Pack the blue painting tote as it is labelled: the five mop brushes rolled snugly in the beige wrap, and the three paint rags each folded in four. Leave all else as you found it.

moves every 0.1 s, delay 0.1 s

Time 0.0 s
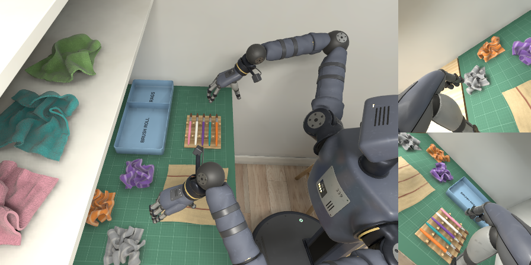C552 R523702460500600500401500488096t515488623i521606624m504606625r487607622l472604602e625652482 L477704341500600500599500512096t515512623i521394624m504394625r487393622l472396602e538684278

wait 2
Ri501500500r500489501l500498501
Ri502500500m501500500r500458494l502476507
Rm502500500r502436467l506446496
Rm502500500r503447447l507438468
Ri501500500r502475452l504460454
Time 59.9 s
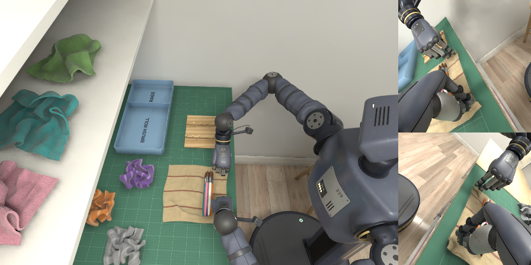C552 R523755405500600500495500400000t514541624i524548625m506549624r490541564l479539558e577703485 L521755356500600500495500400000t514456623i524453625m505449625r490460562l478461556e551720262

R500501500t500501499i502508502m500503501r500500501l500500501 L500501501t500503500i503493501m499497500r500500501l501500501
Rt499494500i501509501m500508501r500500502l500500502 Lt500510501i503490501m500492501r500500504l500501503
R500502500t499490500i501511501m500510501 L500501501t499512501i502489501m500490501r500501504l500501504
R500501500499500500500t499492500i500510500 L500501501501500500500t500510501i500491500m501492501r500500502l500500502
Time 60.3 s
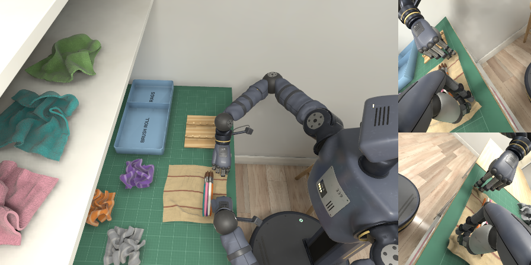C552 R523755405500600500495500400000t514539624i524552626m506554625r490540565l479539559e577703485 L521755357500600500495500400001t514461623i526446626m504444626r490460564l479461558e551720263

R500501500t500493500i500509500m500507500 L501502501t500507501i500492500m501494500r500500502l500500501
R500501501i499505499 Lt501506500i499493499m501494499
Rt501495500i499505499m500505500 L500501501t501504500i498495499m501496499
R500501500t501494500i500505499m500506500 L500501501t501505500i498495500m501495500
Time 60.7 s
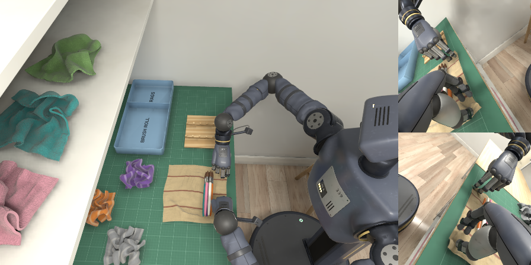C552 R523756405500600499495499400016t514531624i524563626m506563625r490540566l479539560e577703485 L521756357500600501496501400020t514471624i526436626m506436626r490460566l479461559e552720263

R500502500 L500501501
R501502500499500500500t500495501i500505500m500505500 L500501501501500500500t500505500i500495500m500495500
Rt500497500 L500502501t501503500i499497499m500497499
R500501500t500495500i499505500m500505500 Lt501504500i499495499m500496499
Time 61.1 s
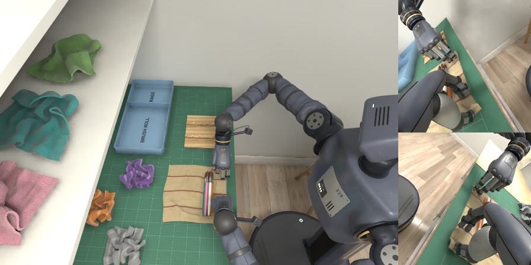C552 R523757405501600498495498400029t515525624i524569626m506569625r490540566l479539560e577703485 L521756358500600502495502400029t514475624i524431626m506431626r490460566l479461559e552721263

L500501501m500497500
R500501500t500495500i500505500m500505500 L500501502t500505500i500495500m500495500
R500501500 L501501502501500500500
R500502500499500500500 L501502501
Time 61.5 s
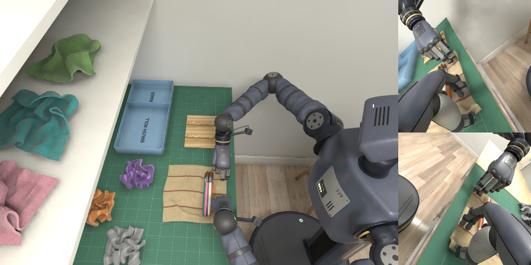C552 R523757405500600498495498400038t515520624i524574626m506574625r490540566l479539560e578703485 L521757358500600502495502400038t515479624i523426625m506426625r490460566l479461559e552721263

R500504500 L500504500
R500506500 L500506499
R500507500 L500507500
R500506500 L500506500
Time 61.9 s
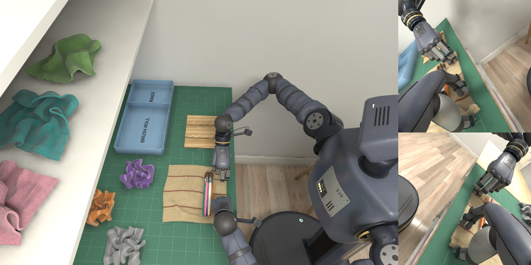C552 R523759405500600497495497400041t514519624i524575626m506575625r490540566l479539560e578704485 L521759358500600503495503400041t515481624i524425625m506424625r490460566l479461559e552722263

hold
hold
R500501499t500502500i500497500m500498500 L500500501t500498500i500502500m500503500
R500501497t501508499i500496499m500496499l500500499 L500500502t500496500i500501500m500501500r500500499
R500501497t501517497i499492499m500492498r500500497l500500497 L500500503t501489499i500504500m500504499r500500498l500500499
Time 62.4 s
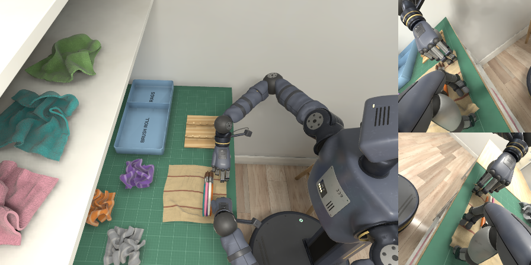C552 R523760405500600498495498400041t515519624i524575626m506575625r490540566l479539560e578704485 L521760359500600503495503400041t515481624i524425625m506425625r490460566l479461559e553723264

R501501496t502524495i499490498m500490497l501500497 L500500503t501486498i500505500m500505499r500500497l501500497
R501501496t502520495i499491498m500491497 L500500503t502482496i499509499m500508498r500500497
R500500497t501513496i499492498m500493498r500500497l501501498 L500500503t501483495i499510498m500510498r500500497
Ri500494499m500495499l500500498 Lt501487496i499509498m500509498r500500497l500500498
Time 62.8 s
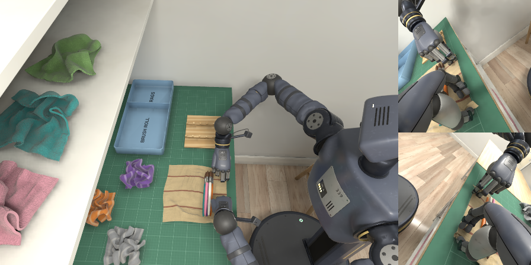C552 R523760404500600497495498400010t516539620i523564624m506565623r490540563l479539557e577705485 L521760360500600503495503400022t516468622i523431625m506431624r490460564l479461557e552723265

Rt500502500m500497500r500500497l500500498 Lt500492498i500506499m500507499r500500497l500500498
Rt499496503i500499501m500500502r500500497l500500498 Lt500497500i500504500r500500497l500500498
Rt499494503i500501501l500501498 Lt499503502i500501501m500501501r500500497l501499498
Rt499493503r500501497l500501498 Lt499505503i500500501l500499498
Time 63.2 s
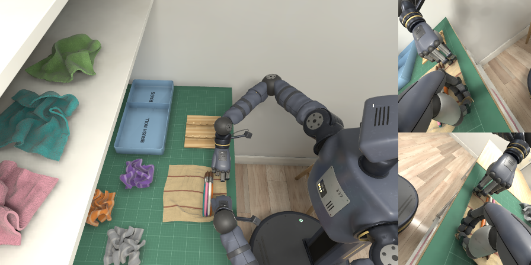C552 R523760403500600497495497400001t516544619i523559623m506560622r491540560l479539554e577706484 L521760360500600503495503400001t517456619i523440623m506440622r491460560l479461555e552723265

Ri501501501m500500501 Lt499505503m500499502r500499497l500499498
Rt500496502m500500501r499502499l500501499 Lt500504502
Rt500496502r499501501l500500501 Lm500500501r499499499l500499499
Rr499500502l500500502 Lt500502501r499499501l500500501
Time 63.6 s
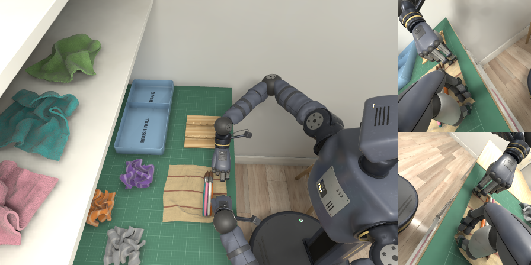C552 R523760403500600497495497400008t515538622i523561624m506561624r490541557l479541552e577706484 L521760360500600503495503400007t516461622i523439624m506439624r491459557l479460552e552723265

Lt500502501
R500501500t500496501i500501500m500501500r500500502 L500500501t500503501i501499500m500499500r500500502
R500501499t500495501r500500503l500500502 L500500502t500504501i501499501m500499501r500501504l501501504
R500501498t500493502i500502501m500502501r500500504l500500503 L500500502t499505501i501498501m500497501l500501503
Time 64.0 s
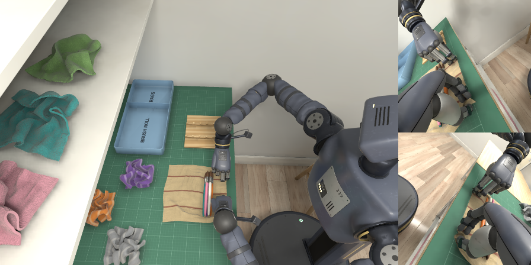C552 R523760403500600497495497400008t515538623i524561625m506561625r490541559l478541554e577706484 L521760360500600503495503400009t516464623i523439624m506440624r490458558l478459553e552723265

R500501498t500495502m500501501r500498505l501499505 L500500502t499503501m500499501r500501507l500501506
R500501498t500500501i499500500m500499500r500499504 L500500503i500501500r500500502l500500502
R500501498t501508498i499495499m500494498r500500501l501499500 L500500503t500502500i500501500m500501500r500500502l500500502
R500501498t501514495i499492497m500492496r500500497l500500497 Lr500500502l501500501
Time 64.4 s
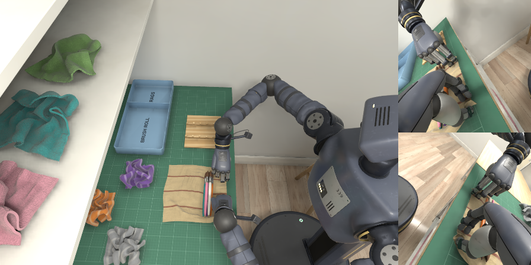C552 R523760402500600498495498400013t515535624i523563625m506563625r490540565l479540559e576706484 L521760361500600503495503400015t515468624i524438625m506438625r490460565l478461558e552723266

Rt500496501i501500501m500500501r500500501l500500501 Lr500500502
Rt499490503i501503501l500500502 Lt500499500
Rt499486504r500500502l500500502 L500500500
Rt499488502r500500501l500500501 Lt500496499i500502499m500502499
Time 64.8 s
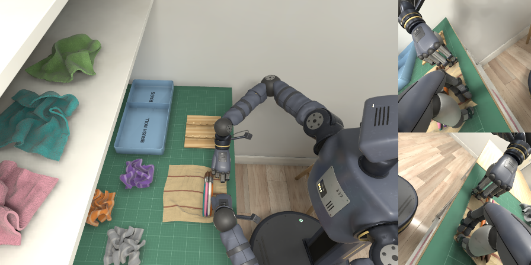C552 R523760402500600497495497400006t516539623i523560625m506560625r490540565l478539559e576706484 L521760362500600503495503400015t515469624i524439625m506438625r490460566l479461559e551723266

Rm500501500 Lt500491498i499504499m500505498r500500497l500500498
Rt500491501 Lt501490497i499505499m500506498
Lt500502501i500498501m500498501r500500501l500500501
Lr500500502l500500502
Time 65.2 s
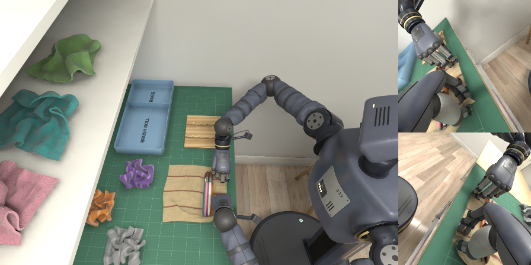C552 R523760402500600497495497400014t515532624i524561625m506561626r490540566l478539560e576706484 L521760362500600503495503400004t515462623i523442624m506442624r490460564l479461558e551723266

hold
Rt500494502
Rt500497501i500498500m500497500 Lt500499500i500502500m500502500
Rt500501500i500499500m500498499l501500500 Lt500494498i500503499m500503499l500500499
R500502500t501508498i499496499m500495498r500500498l501500498 L500500501t501486496i499507498m500507497r500500497l500500497
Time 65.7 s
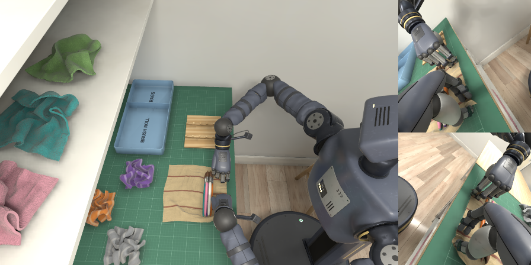C552 R523759402500600497495497400015t515531624i524561625m506561626r490540566l478539560e576706484 L521760362500600503495503400012t515466624i524439626m506439625r490460566l479461560e551723266

R500502499t500505500i500496500m500497500r500501500l501500500 L500500502t502479492i498510496m499509495l501500497
Rr500500501 L500500502r500500497
R501501498m500499501r500500501 L500500501m500505498r500500497l501499498
Rt501507498i499497499m500497499r500500499l500500499 Ll501499498
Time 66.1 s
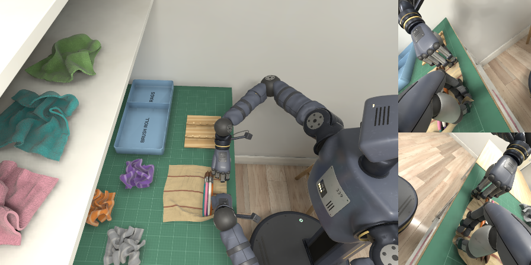C552 R523759402500600498495498400007t515535624i524557625m506557625r490540566l479539559e575707484 L521760363500600503495503400000t516457622i523443624m506445622r490460563l479461557e551723267

R500502499t500502500i500499500m500499500r500500499l500499500 Lr500500497l500500498
Rt500502500r500500501 Lm499505498r500500497l500500498
Ri501501501r500500501l500500501 Ll500500498
Ri500501500m500501500 Lr500499497l500499498
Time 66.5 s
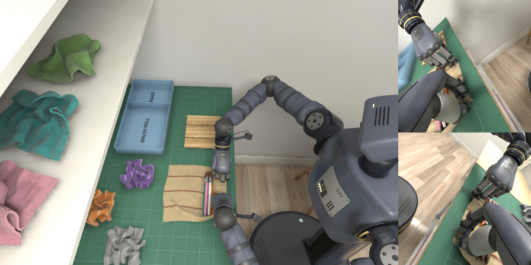C552 R523760401500600498495498400003t515538624i524555625m506556625r490540566l479539559e575707484 L521760363500600503495503400000t516457622i523443624m506445623r490460560l479460554e551723267

Lm500505498l500499498
hold
Li499508498r500499499l500499499
Ll500499499
Lm500505498r499499499
Lt502486495i499508497r499499499
Lm500506498
R500499500 L499498500r500499499
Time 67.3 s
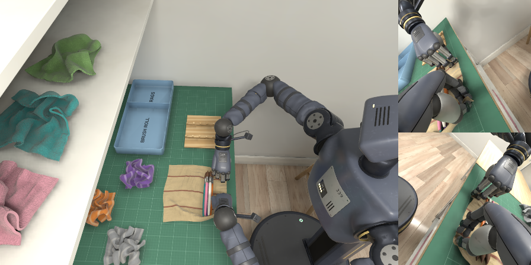C552 R523759401500600497495498400004t515538624i524556625m506556625r490540566l479539560e575707484 L521760363500600503495503400000t516457622i523444625m506445623r490458556l478458551e551723267

R499497500 L499495500t501487495
R499495501 L499494500t501489496m500505498
R499494501 L500494499t501491497i499507498m500504498
R500493501 L500493499t500493497i499506498
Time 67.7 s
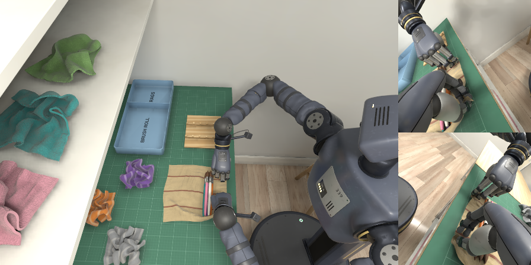C552 R523758402500600497495498400004t515537624i524556625m506556625r490540566l479539560e575706484 L521758363500600503495503400000t516456622i524443625m506445624r490457556l478458551e551723267

R500493500 L499493499t500495498i499505499m500503499
R499496500 Lt500497499i499504499m500502500
Lt500497499
L500500500t499498500i499503499m500501500r500500501
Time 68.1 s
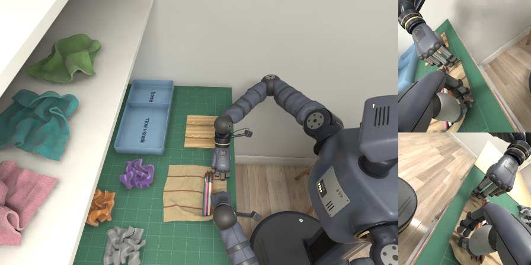C552 R523756402500600497495497400004t515537624i524556625m506556625r490540566l479539560e575706484 L521756362500600503495503400000t516457623i524444625m506445624r490457556l478458551e550721267

Lt499500500i499502499l501501501
Rt500497500i500503500m500503500 Lt499501501m500499500r500501503l501501502
R501499501 Li500501500r500501504l501501503
R501499502 Lt500501500r500501504l500501504
R501499503499500501500t500496500i500503500m500503500 Lr500501504
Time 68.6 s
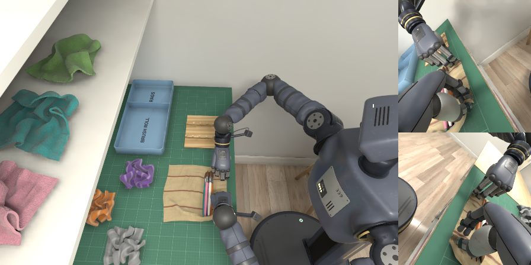C552 R523756402500600497495497400009t515535624i524559625m506559625r490540566l479539560e575706484 L521756362500600503495503400000t515459624i523445625m506444625r490458559l479459553e550721267

R501499503t500498500 Ll500501503
R502499503499500500500t500495500i500505500m500505500 Lr500501502
R502500503t500498500i500502500m500502500 Lr500500502
R501500503499500500500t500494500i500505500m500505500 Ll501500501
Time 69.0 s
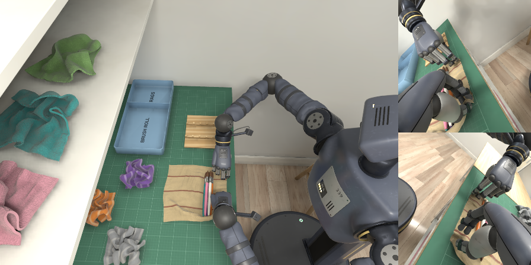C552 R523755403500600496495496400016t515531624i524563625m506563625r490540566l479539560e577704485 L521756362500600503495503400000t515460624i524445625m506444625r490460563l478460557e550721267

R501499502t500498500i500502500m500502500 Lt500501500
R501499502499500500500t501494500i500506500m500506500 Lr500500501
R501499502t501498500i500502500m500502500 Ll500500501
R501500503499500500500t500494500i500506500m500506500 Lt500499500
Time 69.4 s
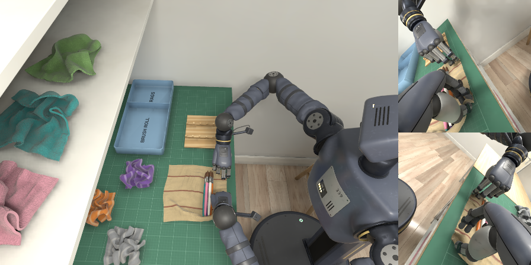C552 R524755404500600495495495400025t515527624i524567625m506567625r490540566l479539560e578703486 L521756362500600503495503400001t515460624i524445625m506444625r490459564l479460558e550721267

R501500503t500498500i500502500m500502500 Lt500498500i500501500m500501500
R501502502499500500500t500495500i500505500m500505500 Lr500500499l500500499
R501504502
R501506501
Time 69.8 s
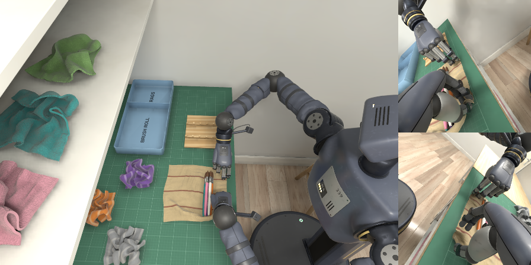C552 R524756405500600493495493400034t515523624i524571625m506572625r490540566l479539560e579702486 L521756362500600503495503400000t515460624i524445625m506445625r490459564l478460558e550721267

R501508500
R501509500 Lt499500500
R501509500 Li500499500
Lr500500501l501500501
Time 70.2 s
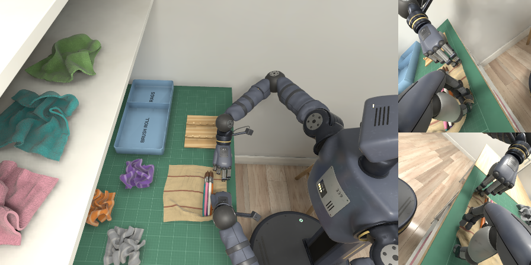C552 R524759406500600493495493400037t515521624i524573625m506573625r490540566l479539560e580703486 L521756362500600503495503400000t515460624i524445625m506445625r490459563l478460557e550721267

R500503500
hold
R500503500
Rt500502500i500498500m500498500 Lt500501500
R500503499t500505500i500499500r500500499l500500499
R500503498t501511498i500496499m500495499r500500497l500500498
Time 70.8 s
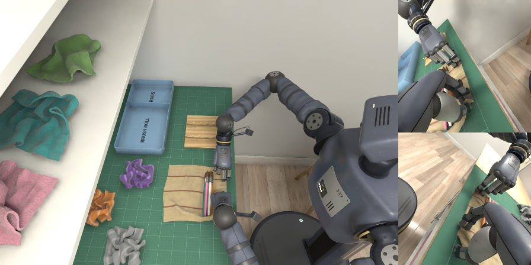C552 R524759406499600494495494400037t515521624i524572625m506573625r490540566l479539560e580703486 L521756362500600503495503400001t515460624i524444625m506445625r490459564l479461558e550721267

R500503497t501518496i499493499m500493498l501500497 Lm500499500
R500503495t501521495i499492498m500492497r500500497
R500502495t501516496i499493499m500494498r500500497l501501497
R500500497t501512497i500493499m500494499r500500497
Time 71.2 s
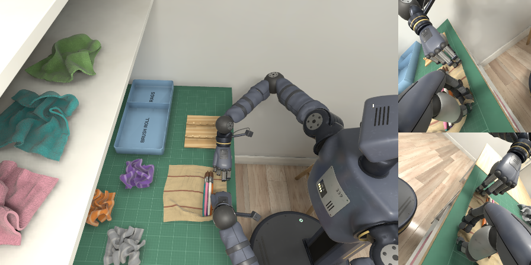C552 R524760404500600494495494400012t516538621i523565624m506565623r490540563l479539557e579704486 L521756362500600503495503400001t515461624i524444625m506444625r490459564l479461558e550722267

R500500498m500495499r500500497l500500498
R500500497t500506498i500495499m500495499r500500497l500500498
R500500497t500505499i500495499m500495499l500500498
R500500497r500501497l500501498
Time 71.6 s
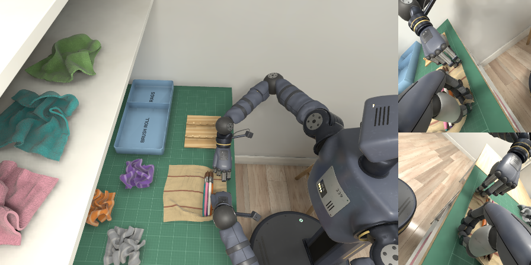C552 R524760403500600493495493400000t517546618i523559623m506559622r490540560l479540554e579705485 L521756362500600503495503400001t515461624i524444625m506444625r490459564l479461558e550721267

R500500497t500504499i499496499m499496500l500501498
R500500497t501506498i499495499m499495499
R500500497r500501499l500501498
R500500497t501507498
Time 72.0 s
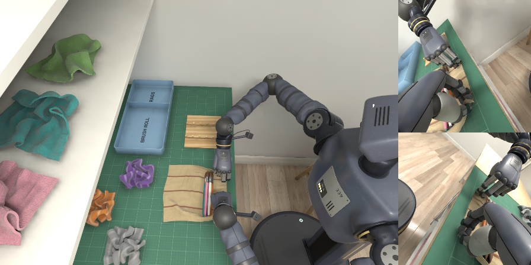C552 R524760402500600493495493400000t516546619i523557623m506556622r490541557l478541552e578705485 L521756362500600503495503400001t515461624i524444625m506444625r490459564l479461558e550721267

Ri500495499m500496499r499501499
Rm500495499r499501499
Rt501508497i499494499
Rt501509496i499494498m500495498r500501499
Ri499494498m500495498
Rt501510496i499494498
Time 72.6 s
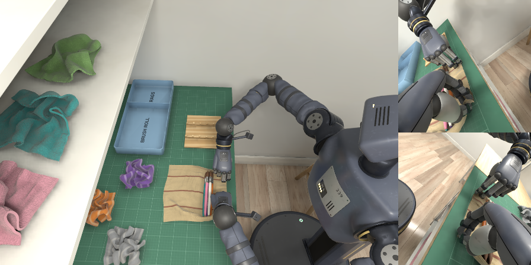C552 R524760401500600493495493400000t516547620i523555624m506555623r490543556l478542551e577706485 L521756362500600503495503400001t515461624i524444625m506444625r490459564l479461558e550721267

hold
Rm500495498
Rt501510496i499494498m500494498
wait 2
R499498500t501509497
R499496500t500507498m500495498
R498494500t500505498i499496499m500496498
R498493500t500502499m500499500
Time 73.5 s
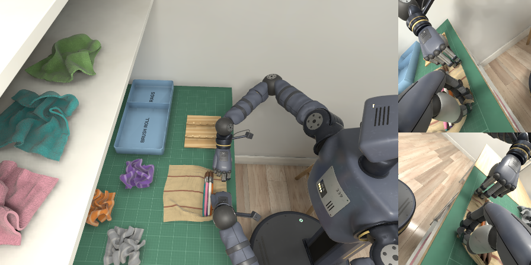C552 R524759401500600493495493400000t516548621i523555624m506552623r490543556l478542551e577706485 L521756362500600503495503400001t515461624i524444625m506444625r490459564l479461558e550721267

R498493500t500500501i500497499m500501500
R499494500t500498501i500498499m500502501
R500496500t499490503i501501501m500504502r500497507l501497506
Rr500498510l501498508
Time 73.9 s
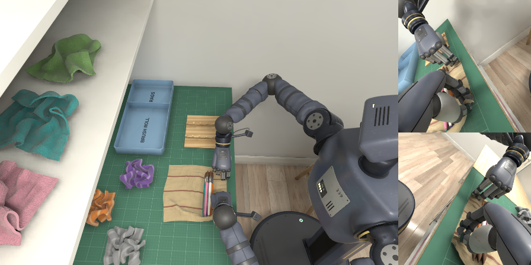C552 R523756401500600493495493400000t516547622i524555625m506553623r490543556l478542551e577705485 L521756362500600503495503400001t515461624i524444625m506444625r490459564l479461558e550721267

hold
Rr500500504l500500504
Rt500496500i500503499m500503500r500500502
Ri500503500l500500501
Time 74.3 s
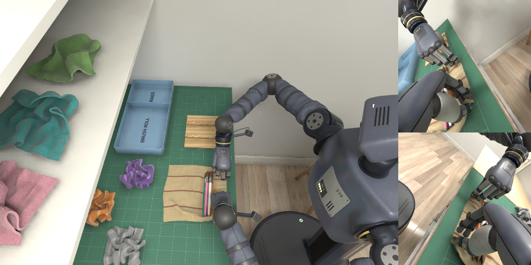C552 R523756401500600493495493400003t515538624i524556626m506556625r490540565l479539558e577705485 L521756362500600503495503400001t515461624i524444625m506444625r490459564l479461558e550721267

R500500501501500500500t500496500i500504500m500504500
R500499501t500497500i500504500m500504500
R500499501t500496500i500504500m500505500
R500499502501500500500t500496500i500504500m500504500
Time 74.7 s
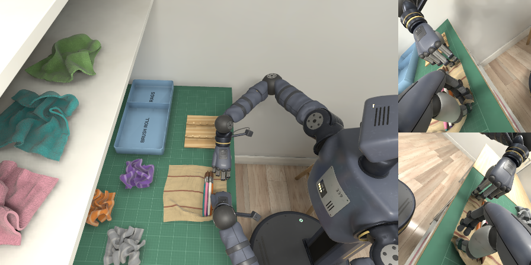C552 R523756402500600494495494400011t515533624i524560625m506560625r490540566l478539559e577705485 L521756362500600503495503400001t515461624i524444625m506444625r490459564l479461558e550721267

Rt500496500i500504500m500504500
R500499501501500500500t500496500i500504500m500504500
R500499501t500496500i500504500m500504500
R500499502501500500500t500495500i500504500m500504500
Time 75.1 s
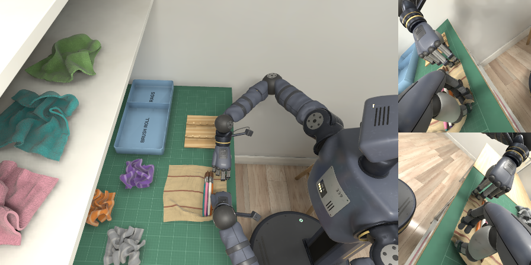C552 R523756402500600495495495400021t515529624i524565625m506565625r490540566l478539559e577705485 L521756362500600503495503400001t515461624i524444625m506444625r490459564l479461558e550721267

Ri500504500m500504500
R500500501501500500500t500495500i500505500m500505500
R500500501
R500500501501500500500t500495500i500505500m500505500
